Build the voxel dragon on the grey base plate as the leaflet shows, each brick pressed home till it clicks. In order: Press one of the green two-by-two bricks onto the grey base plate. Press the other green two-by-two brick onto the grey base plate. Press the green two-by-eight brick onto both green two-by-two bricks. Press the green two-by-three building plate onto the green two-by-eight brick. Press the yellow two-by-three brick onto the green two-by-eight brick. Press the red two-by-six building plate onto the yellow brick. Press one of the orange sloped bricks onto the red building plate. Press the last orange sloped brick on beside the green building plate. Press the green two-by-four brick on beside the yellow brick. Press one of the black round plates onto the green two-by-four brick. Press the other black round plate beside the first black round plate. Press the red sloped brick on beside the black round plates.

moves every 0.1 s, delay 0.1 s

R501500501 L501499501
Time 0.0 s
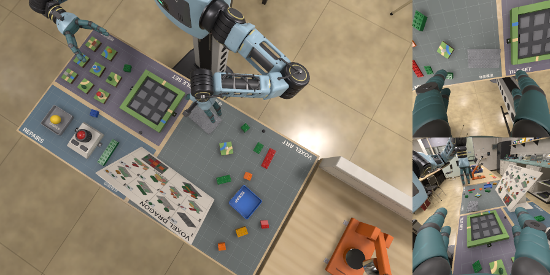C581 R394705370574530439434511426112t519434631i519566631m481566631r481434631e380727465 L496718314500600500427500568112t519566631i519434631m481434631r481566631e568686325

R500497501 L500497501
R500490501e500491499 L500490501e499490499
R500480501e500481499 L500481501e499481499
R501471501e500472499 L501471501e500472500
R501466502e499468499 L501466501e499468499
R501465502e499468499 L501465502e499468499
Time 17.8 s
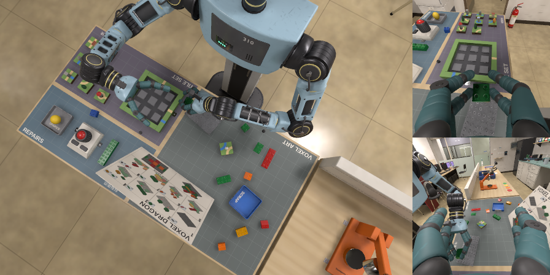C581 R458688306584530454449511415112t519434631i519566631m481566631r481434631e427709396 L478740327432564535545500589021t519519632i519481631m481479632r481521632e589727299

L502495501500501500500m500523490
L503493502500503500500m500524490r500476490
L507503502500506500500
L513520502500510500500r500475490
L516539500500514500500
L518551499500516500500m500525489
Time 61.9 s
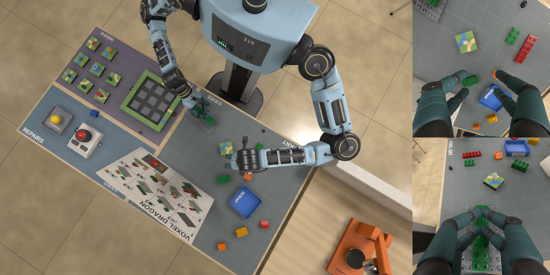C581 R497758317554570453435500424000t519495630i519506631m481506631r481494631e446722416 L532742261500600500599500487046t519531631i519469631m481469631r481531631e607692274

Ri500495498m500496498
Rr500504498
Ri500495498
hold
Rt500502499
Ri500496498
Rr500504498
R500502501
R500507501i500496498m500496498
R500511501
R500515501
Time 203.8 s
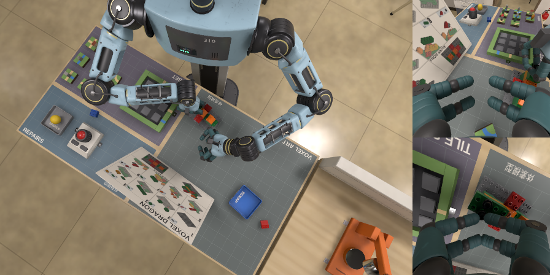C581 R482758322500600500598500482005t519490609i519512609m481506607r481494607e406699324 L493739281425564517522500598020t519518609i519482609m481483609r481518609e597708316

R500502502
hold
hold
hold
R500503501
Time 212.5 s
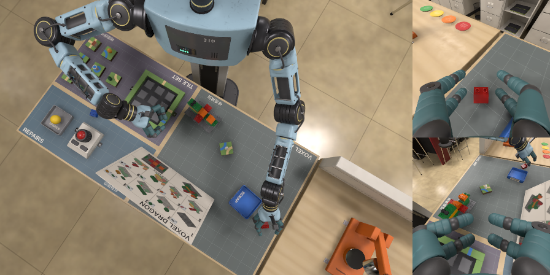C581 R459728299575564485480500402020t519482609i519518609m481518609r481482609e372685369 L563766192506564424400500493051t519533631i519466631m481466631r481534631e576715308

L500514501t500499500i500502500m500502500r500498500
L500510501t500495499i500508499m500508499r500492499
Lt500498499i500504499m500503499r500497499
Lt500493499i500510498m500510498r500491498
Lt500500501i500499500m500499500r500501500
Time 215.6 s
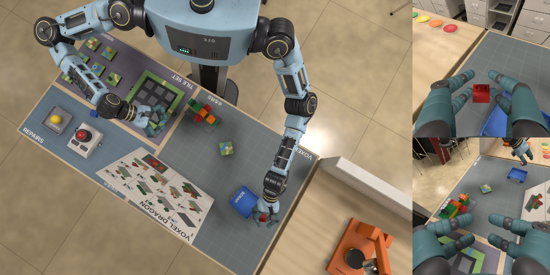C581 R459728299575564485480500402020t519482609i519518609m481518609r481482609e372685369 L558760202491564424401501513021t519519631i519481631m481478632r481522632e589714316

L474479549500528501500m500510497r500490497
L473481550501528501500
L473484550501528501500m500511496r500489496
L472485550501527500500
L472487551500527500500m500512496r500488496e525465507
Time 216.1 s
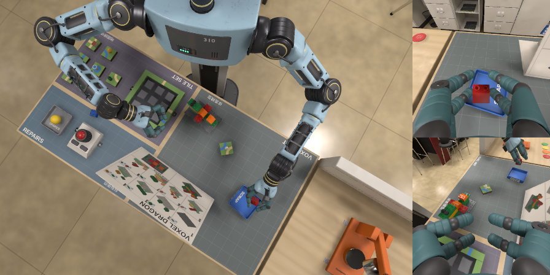C581 R459728299575564485480500402020t519482609i519518609m481518609r481482609e372685369 L547752221464564432412500548021t519519631i519481631m481479632r481522632e605704324

L472488552500527500500m500512496
L472490552500527501500r500487496
L472491553501527501500m500513496
L471492553501527501500r500486496
L470493553501527501500m500514496
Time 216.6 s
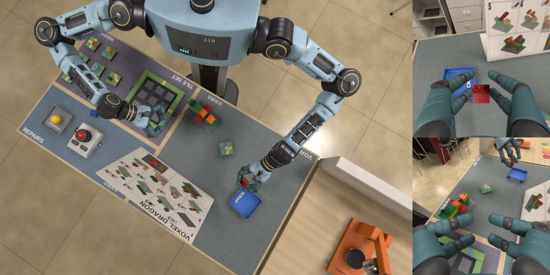C581 R459728299575564485480500402020t519482609i519518609m481518609r481482609e372685368 L535748242442564449435501576021t519519631i519481631m481479631r481522631e614692327

L469494553500527501500
L469495553500527500500m500514495r500485495
L469495554500527500500m500515495
L469495554500527500500r500484495
L469496554500527501500m500516495
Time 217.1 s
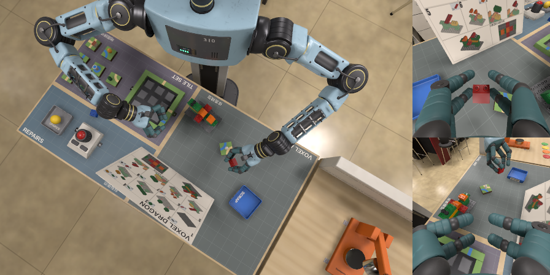C581 R459728299575564485480500402020t519482609i519518609m481518609r481482609e372685368 L523746263428564473465501594021t519519631i519481631m481479631r481521631e616688328

L469496554500527501500
L469497554500527501500r500483495
L468496554500527500500m500517495
L468496553500527500500m500517494r500482494
L468496553500527500500
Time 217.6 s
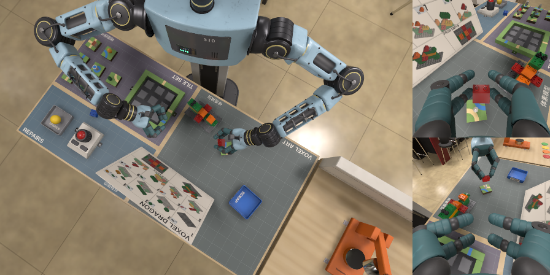C581 R459728299575564485480500402020t519482609i519518609m481518609r481482609e372685368 L511745285423564500501501600021t519519631i519481631m481479631r481521632e614692328

L469496553501527500500m500518494r500482494
L469496553501527500500r500481494
L470497552500527500500m500519494
L470498551500527500500m500519493r500481493
L471501549500525500500r500480493
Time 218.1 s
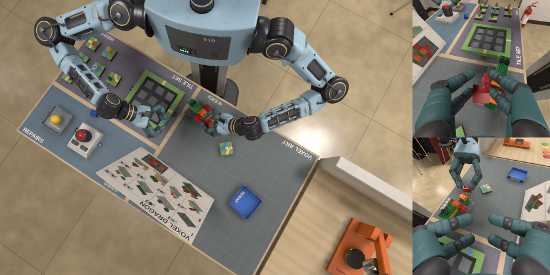C581 R459728299575564485480500402020t519482609i519518609m481518609r481482609e372685368 L499744306429564528537500593021t519519631i519481631m481479632r481521632e607703324

L473503546500523500500m500520493
L479508538500519500500
L484511528500514500500m500521492r500480492
L491510516500508500500r500479492
hold
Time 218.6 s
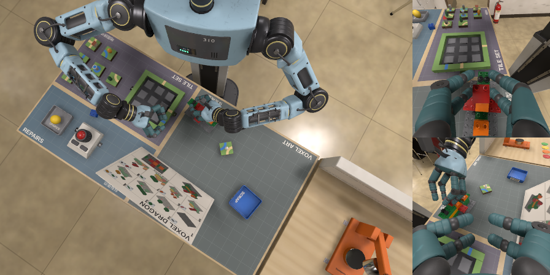C581 R459728299575564485480500402020t519482609i519518609m481518609r481482609e372685368 L489746324440565548563500578021t519519631i519481631m481479632r481521632e595713320

Lm500522492
Lr500478492
Lm500523491r500478491
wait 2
Lm500524491r500477491
L501500500
Lm500524490r500477490
Lm500525490
Lr500476490
L501500501
Lm500526489
hold
L500501502500501500500
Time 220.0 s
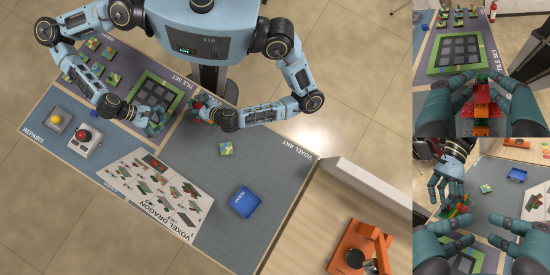C581 R459728299575564485480500402020t519482609i519518609m481518609r481482609e372685368 L488748325442564550565500576021t519519631i519481631m481479632r481521631e593714320

L499502503m500527489r500475489
L499504504
L499505504500501500500m500527488
hold
L499503502m500528488r500474489
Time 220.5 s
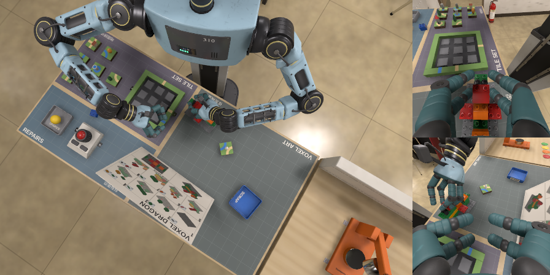C581 R459728299575564485480500402020t519482609i519518609m481518609r481482609e372685368 L488749326443564551566500575021t519519631i519481631m481479632r481521631e593715320

hold
L500502501m500528487r500474488
Lm500529487
Lr500473488
hold
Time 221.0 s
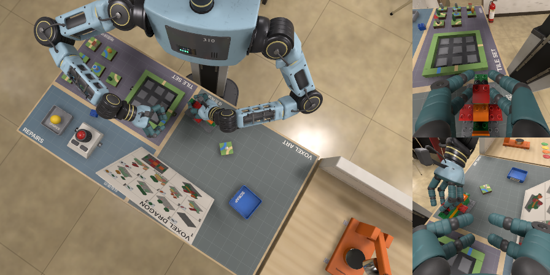C581 R459728299575564485480500402020t519482609i519518609m481518609r481482609e372685368 L487750326443564551566500575021t519519631i519481631m481479631r481521631e592715320

hold
L501504501m500530486r500473487
L501507501r500472487
L501510501
L501512501
L501511501m500531486
L501511501r500471487
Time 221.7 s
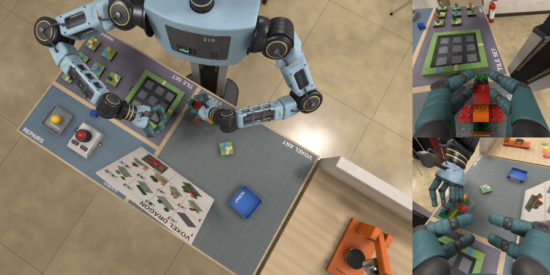C581 R459728299575564485480500402020t519482609i519518609m481518609r481482609e372685368 L487751326442564551566500575021t519519631i519481631m481479631r481521631e592715320

hold
hold
L501503501m500531485r500470486
L501499502m500532485
L501498502
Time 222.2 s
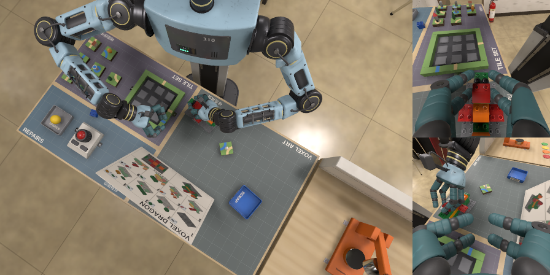C581 R459728299575564485480500402020t519482609i519518609m481518609r481482609e372685368 L487752326443565551566500575021t519519631i519481631m481479631r481521631e592716321

hold
Lr500469486
Lm500533485
hold
Lm500533484r500468485
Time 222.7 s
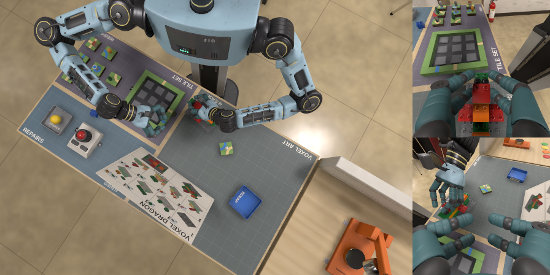C581 R459728299575564485480500402020t519482609i519518609m481518609r481482609e372685368 L487752327443564551566500575021t519519631i519481631m481480631r481521631e592716321

L500499500
hold
L500499501t500512500i500488500m500522488r500478489
Lm500520489r500480490
L499499502m500518490r500482491
Lm500516492r500484492
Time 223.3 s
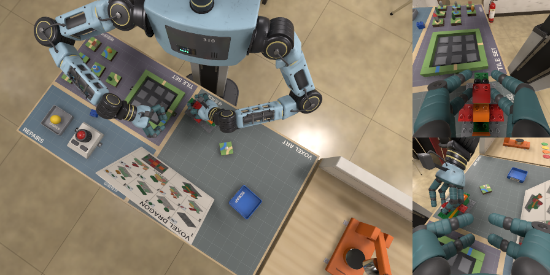C581 R459728299575564485480500402020t519482609i519518609m481518609r481482609e372685368 L487752326443564551566500575037t519527631i519474632m481480631r481521631e592716321

Lm500515493r500485493
Lm500513494r500487494
L501500501m500511495r500488495
Lm500509496r500490496
Lm500507497r500491497
Lm500506498r500493498
Lm500504499r500495499
Lm500503500r500497499
Lm500501501r500499500
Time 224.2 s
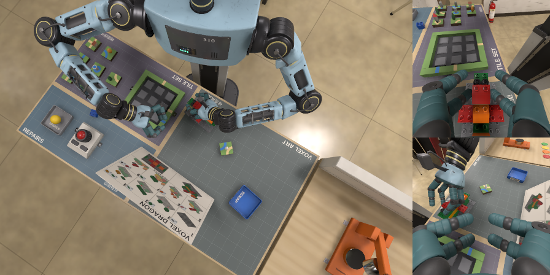C581 R459728299575564485480500402020t519482609i519518609m481518609r481482609e372685368 L487752327443564551566500575045t519531631i519469631m481478629r481522629e592716321

Lm500500501r500500501
Lm500499501r500502501
Lm500497501r500503501
Lm500496501r500504501
Lm500494501r500506501
Lm500494501r500506501
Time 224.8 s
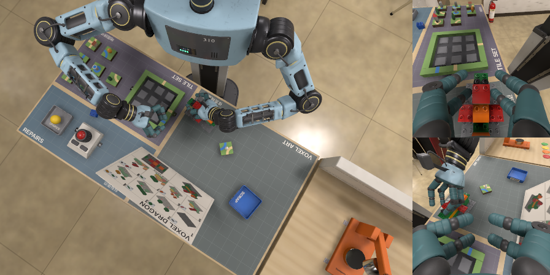C581 R459728299575564485480500402020t519482609i519518609m481518609r481482609e372685368 L487752327443564551566500575045t519531631i519469631m481475630r481525630e592716321

hold
hold
hold
Rt500491503i500510503m500510503r500490503 L501492501t500511500i500488500m500488500r500512500
Rt500479514i500523517m500523517r500477517 L502483499t500512500m500487500r500513500
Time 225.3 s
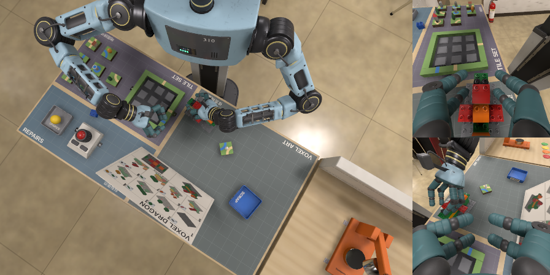C581 R459728299575564485480500402020t519482609i519518609m481518609r481482609e372685368 L487752327443564551566500575046t519531631i519469631m481469631r481531631e592716321

Rt500479519i500521519m500521519r500479519 L507472495r500511500
L513465489
Ri500509507m500509507r500491507 L522460482
Rt500497503i500505503m500505503 L529458477
Ri500503502 L531458475i500499500
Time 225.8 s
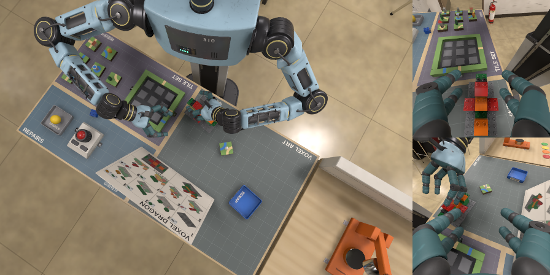C581 R459728299575564485480500402065t519459628i519541628m481541628r481459628e372685368 L491740323443565550566500575068t519543631i519458631m481457631r481542631e595712318

Rt500498501 L529460476
L523465481
L518472486
L511482492
L506490496
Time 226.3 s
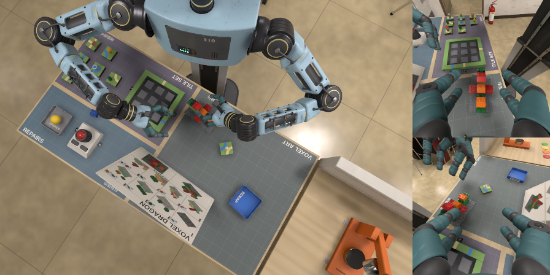C581 R459728299575564485480500402070t519457629i519543629m481543629r481457629e372685368 L501726314443565550566500575069t519543631i519457631m481457631r481543631e602702316

L502496499
hold
hold
hold
hold
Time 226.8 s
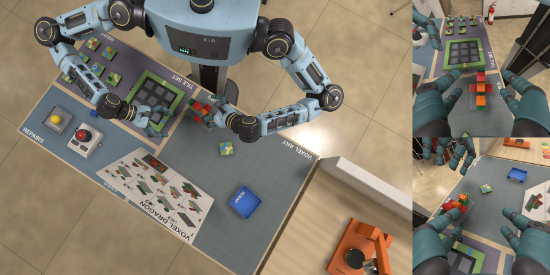C581 R459728299575564485480500402070t519457629i519543629m481543629r481457629e372685368 L502724313443564551566500575069t519543631i519457631m481457631r481543631e602701316

hold
hold
hold
hold
